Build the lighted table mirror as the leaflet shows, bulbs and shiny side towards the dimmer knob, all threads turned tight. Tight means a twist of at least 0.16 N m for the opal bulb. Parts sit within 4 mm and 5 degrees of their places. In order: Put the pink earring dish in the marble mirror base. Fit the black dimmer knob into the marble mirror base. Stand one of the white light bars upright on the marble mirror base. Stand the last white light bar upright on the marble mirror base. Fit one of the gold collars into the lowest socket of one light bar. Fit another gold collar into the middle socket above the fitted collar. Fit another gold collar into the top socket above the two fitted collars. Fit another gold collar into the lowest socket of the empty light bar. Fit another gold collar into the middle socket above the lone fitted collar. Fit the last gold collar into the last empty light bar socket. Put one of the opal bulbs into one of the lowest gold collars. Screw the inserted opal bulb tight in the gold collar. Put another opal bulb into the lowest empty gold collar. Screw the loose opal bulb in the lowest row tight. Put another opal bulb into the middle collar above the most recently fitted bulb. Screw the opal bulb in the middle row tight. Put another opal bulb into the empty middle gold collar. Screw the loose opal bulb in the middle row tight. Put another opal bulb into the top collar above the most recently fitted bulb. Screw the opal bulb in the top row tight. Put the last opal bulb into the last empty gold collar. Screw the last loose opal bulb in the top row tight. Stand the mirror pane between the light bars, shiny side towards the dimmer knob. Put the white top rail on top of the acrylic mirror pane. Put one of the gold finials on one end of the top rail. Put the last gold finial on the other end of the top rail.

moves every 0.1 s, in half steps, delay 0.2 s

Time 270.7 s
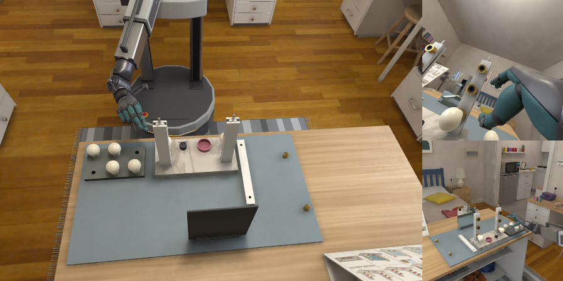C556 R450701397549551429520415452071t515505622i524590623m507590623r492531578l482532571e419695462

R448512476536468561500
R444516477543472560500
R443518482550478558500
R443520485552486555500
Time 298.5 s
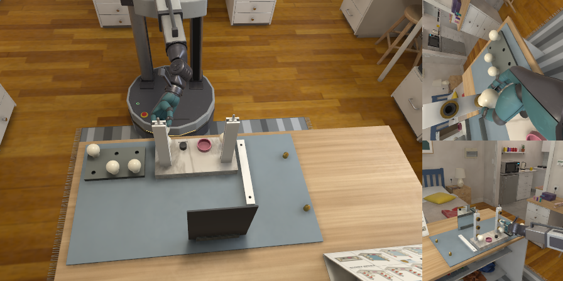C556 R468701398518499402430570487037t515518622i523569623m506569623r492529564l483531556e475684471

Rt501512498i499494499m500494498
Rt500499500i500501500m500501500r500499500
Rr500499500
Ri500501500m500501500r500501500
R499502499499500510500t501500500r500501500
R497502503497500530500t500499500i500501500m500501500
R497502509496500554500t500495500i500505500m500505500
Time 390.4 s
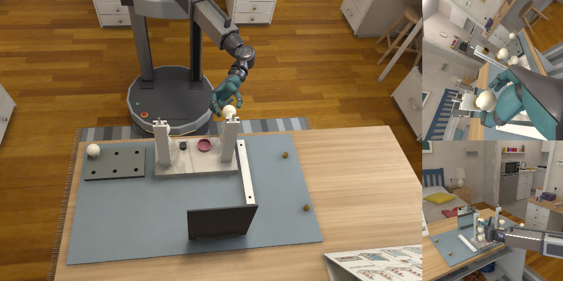C556 R521682407518504402404521483056t515509622i524580623m506581623r492529570l482531563e526679476

R503500500489500608500t500504500i500499500r499501503l500502504
R503500497487500606500r499501503l500501502
R501502499487500606500l500501502
R500504497489500608500l500500502
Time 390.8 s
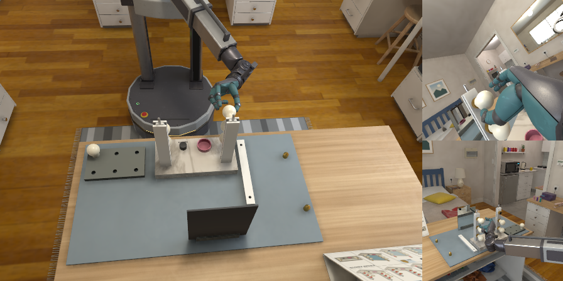C556 R522682408512508401419443485051t515514622i524580623m507580623r491531577l482532568e522694477

R501504499489498608500
R501504499489498608500l500500502
R500504497490498606500
R500504497490498606500
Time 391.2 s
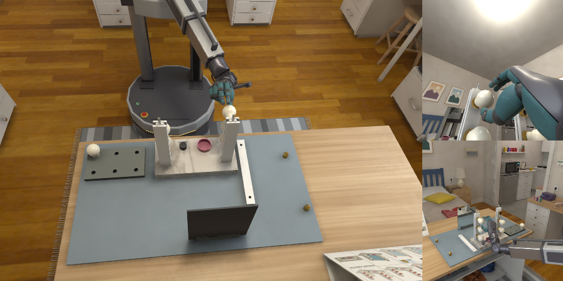C556 R522682408505507400486401492050t515515622i524580623m507580623r491531578l482532570e508702477

R500506497490498606500
R500508497490498609500
R499508499490498609500
R499508499491498608500
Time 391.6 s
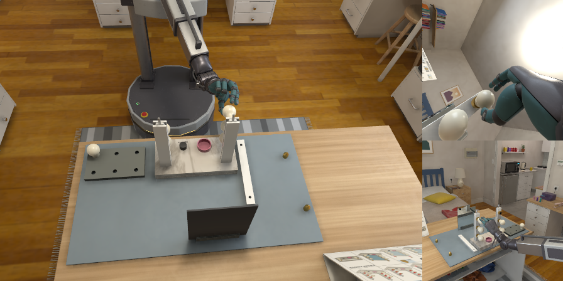C556 R523682408502501400562421500050t515515622i524580623m507580623r491531578l482532570e493697476

R497506494493500603500
R494506489493500595500
R494506486492500586500
R495506485495500578500
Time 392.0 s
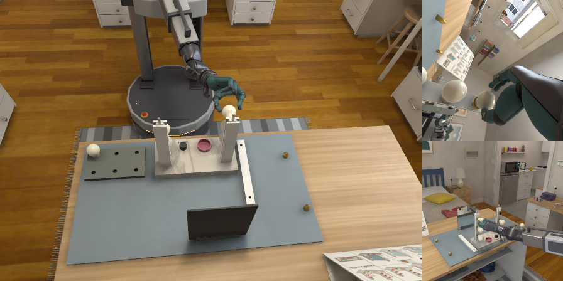C556 R523683407503495400599487503050t515515622i524580623m507580623r491531578l482532570e486684475

R497504486496500571500
R497504486495500567500
R498504487495500561500
R497506489496500554500
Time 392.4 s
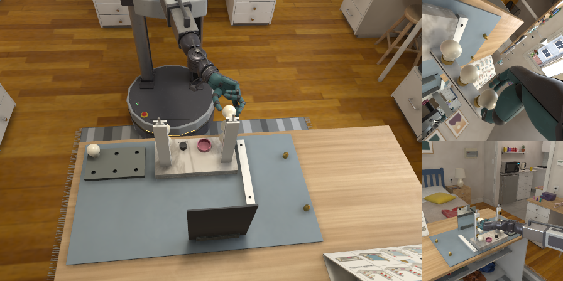C556 R523683405506492400591540502050t515515622i524580623m507580623r491531578l482532570e488673473

R494504492498500537500
hold
hold
hold
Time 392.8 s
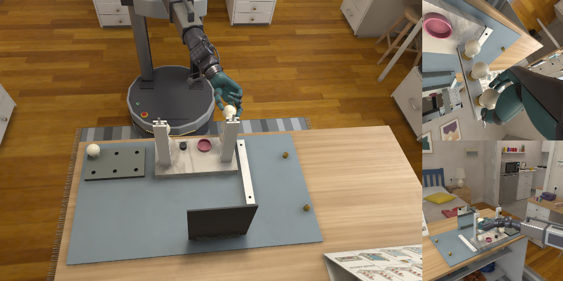C556 R523683403508492401577564501050t515515622i524580623m507580623r491531578l482532570e491668472

R499504499500502500500t500502500m500497500
R501504499t500504500i500497500m500494500
R501504499500502500500t500504500m500494500
R499504499t500503500m500494500
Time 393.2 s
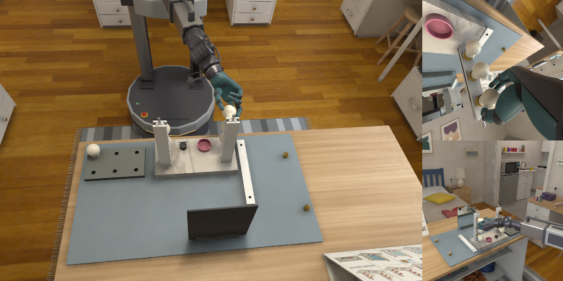C556 R523683403507492401577564500047t515516622i524579623m507577623r491531578l482532570e491668472

Rt500498500i500496500m500494500
Ri500493500m500494500
Ri500493500m500499500
Ri500492500
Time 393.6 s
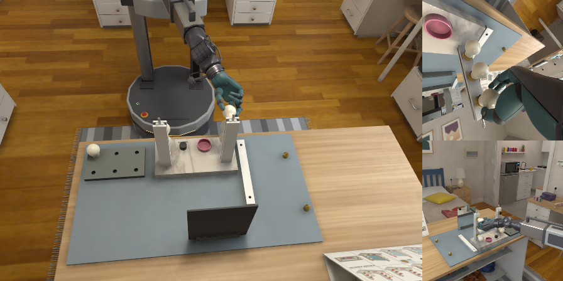C556 R523683404506492401577564500042t515515622i524574623m507571624r491531578l482532570e492668472

Ri500492500m500501499
R497504497500500497500t500508499i499495499m500493498l501500500
R499502499501500479500t501520496i498490497m499488496r501499496l501500497
R499502499503500459500t502530492i497485496m499484495l502499496
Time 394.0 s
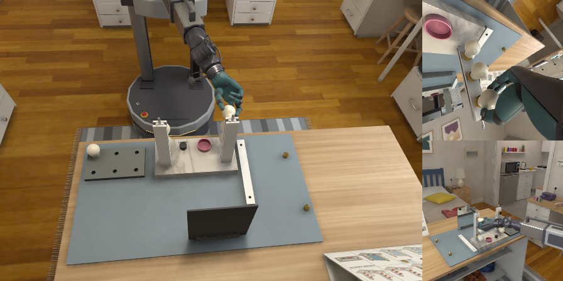C556 R523683404506492401578563500040t515515622i525569624m507570623r491531578l482532570e492669472

R500502497504500446500t502527493i498486496m499487496r500499496
R500502497506500442500t502524494i498487497m500488496r500499496l502500496
R499502499505500439500t503528492i498487496m500487495r500499496l501499496
R499502499505498431500t503531490i498485496m500486494r500499496l501499496
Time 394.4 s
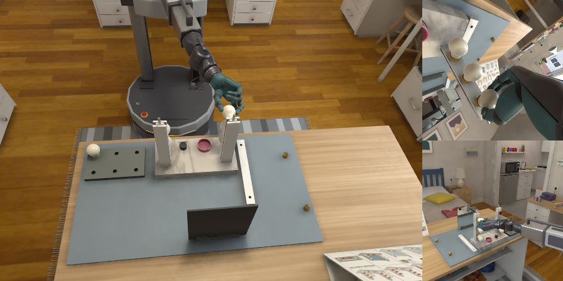C556 R524683403503493400595531501036t515516622i524567623m506568623r492530574l483531566e488675472

R500500497505498422500t505534489i498484496m499484494r500499496l501499496
R498500496506500415500r500499496
R498500496509500404500r500499496l500500498
R497500497509498395500r500499496l500501498
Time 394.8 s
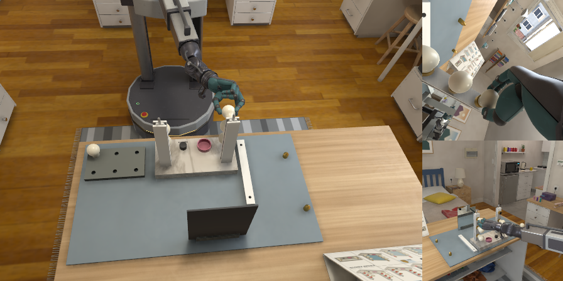C556 R524682403501497400597475502036t513517622i524567623m506568623r492529570l484530560e487686472

R496500496507498391500
R496500496509500392500r500500496l500501499
R497502497510500391500
R497502497510500391500
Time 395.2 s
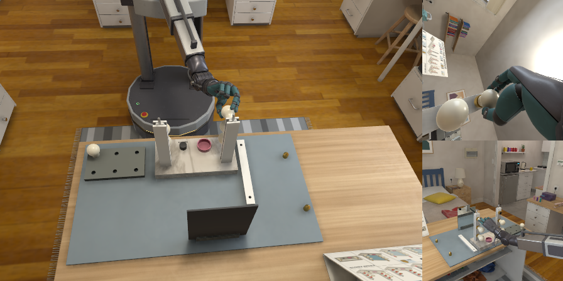C556 R523682403502503400551414498036t513517622i524567623m506569623r492528566l483531558e495698472

R496504496509500392500
R496504496507500391500
R497506497508500389500t506532489i497482495m499482492r500501498l501500500
R498506496510500391500
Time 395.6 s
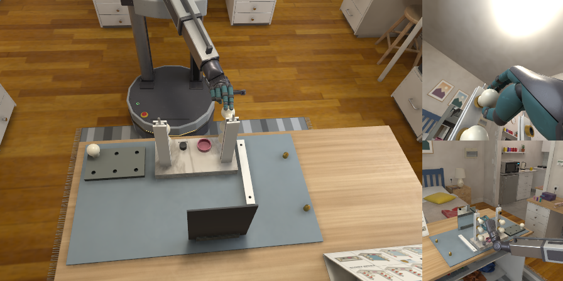C556 R522681403507508401472404490036t514518622i524569623m506569623r492528565l483531557e511701472

R498506496510502391500
R498506496510502391500
R497506497510502391500
R497508497510502391500
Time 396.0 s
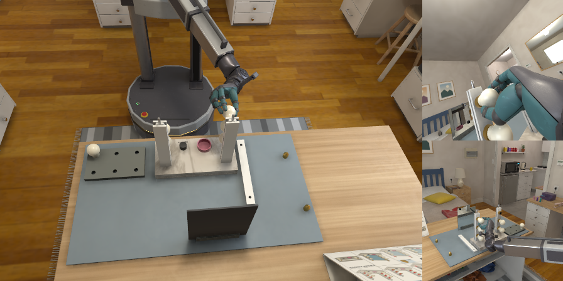C556 R522682403514508401412455484036t517518622i524569623m505568623r492529564l483531557e524692473

R497508497511502392500t501532490i498481495m501483494
R498508496513502394500
R498506496511502398500
R499506499510502408500
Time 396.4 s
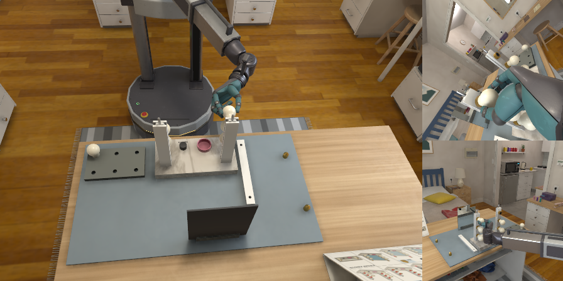C556 R522682403518502402408535483036t516517622i524568623m506568623r492529564l483531557e526676473

R499506499509500426500t506533489i497484496
R500506497507500449500t510534489i497486496m499483493
R500506497505500474500
R499504499503500491500t514534489
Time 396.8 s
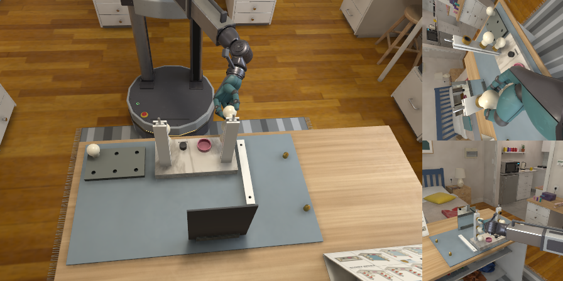C556 R522682403518497402440579487035t508517621i524566623m507569623r492529564l483531557e519667472

hold
Rt516534488i497486496m497482492
Rt511523495i498491498m498488496
Rt503506499i499498499m500497499r500500499
Rt500499500i500501500m501501500r500500499
Rm501501500r499500500
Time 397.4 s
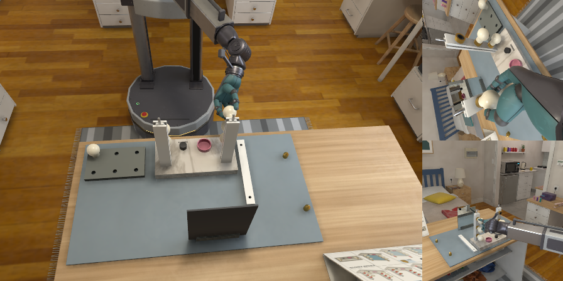C556 R522682403518497402442581487035t508517621i525566623m506569623r492529564l483531557e519666472

Rt500499500r499500500
Ri500501500m501501500r500500499
Rt500497500i500503500m500504500r500500499
Rt504495500i500510500m500509500r500500503l500500505
Rt506495500i499512500m499510499r499501507
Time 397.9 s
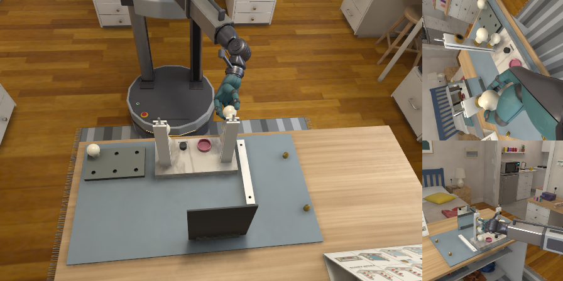C556 R522683403518498402443581488041t507514622i525569623m508572623r492529565l483531557e519666472

Rt506499500m499506499r499501505l499501509
Rt504503500r500500503l500500505
Rr500501503l500500503
Rm499500500r500501503l500501502
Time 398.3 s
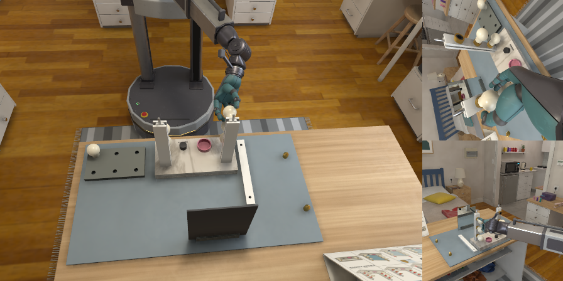C556 R522683403518498402443581488054t513511622i524581623m507581623r492529572l482531564e519666472

Rt501501500r500501503l500501503
Rr500501503
Rr499501503l500501502
Rl500501502
Rl500501503
Rr500500501l500500503
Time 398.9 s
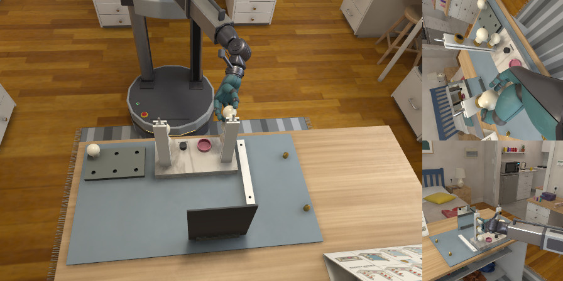C556 R522683403518498402443581488052t515514622i524581623m506581623r491531578l482533569e519666472

Rl500500501
Rl500500501
R499504504t500498500i500503500m500503500
R494504524t500494500i500507500m500507500
R480504544501500501500t500491500i500509500m500509500
R450502547507502507500
R420502535515504517500
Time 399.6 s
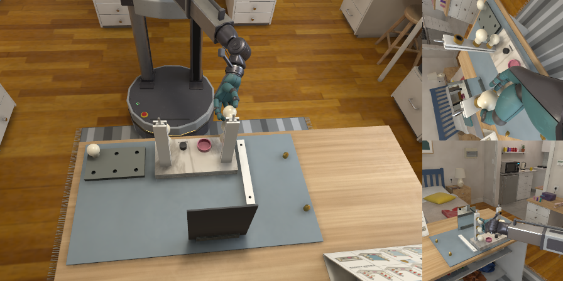C556 R522683407518498402443581488061t515510622i524586623m506585623r491531579l482532570e517666478

R397502513522504523500
R382504493529504528500
R376508482532502530500
R378510478533500532500
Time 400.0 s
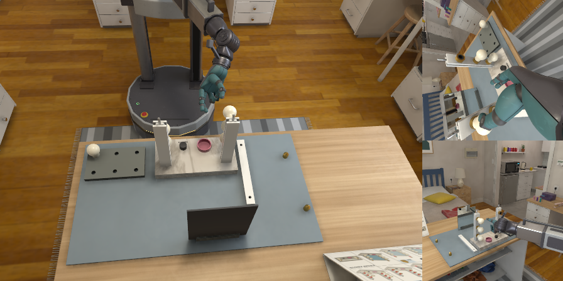C556 R503683413515512402432574499071t515504622i524590623m506590623r491531579l482532570e503661479

R379512473535498533500
R380516469538494533500
R380520466542492531500
R380520466545490529500
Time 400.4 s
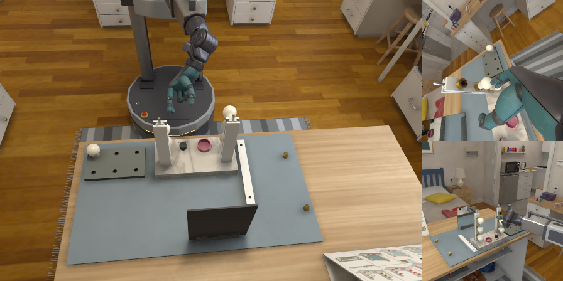C556 R476686408510540409416553514071t515504622i524590623m506590623r491531579l482532570e486658469

R382524465546488527500
R383528466547486523500
R384532465551482521500
R387536465554480518500
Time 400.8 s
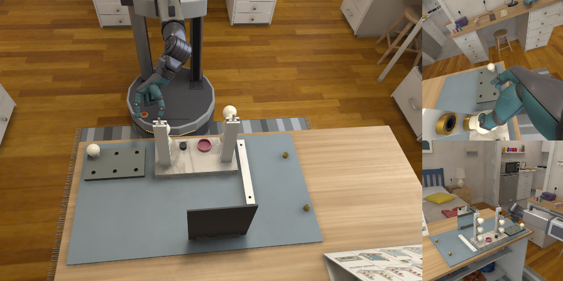C556 R450692402506569428406528519071t515504622i524590623m506590623r491531579l482532570e468656453

R393538465554478516500
R399538464553476511500
R404536464550474509500
R410534467548474504500
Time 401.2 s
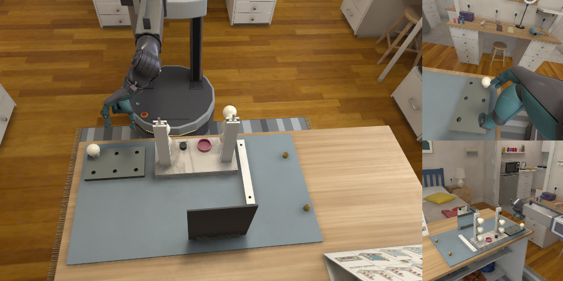C556 R426700396505592462401510511071t515504622i524590623m506590623r491531579l482532570e449657433

R416534470544476503500
R427536475537478502500
R451540484524484501500
R476540491511492500500
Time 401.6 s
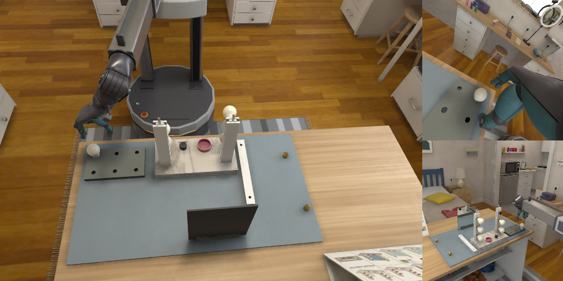C556 R407707391505600496400505495071t515504622i524590623m506590623r491531579l482532570e432661417

R491536495
R499528499
R500514500500500500500
hold
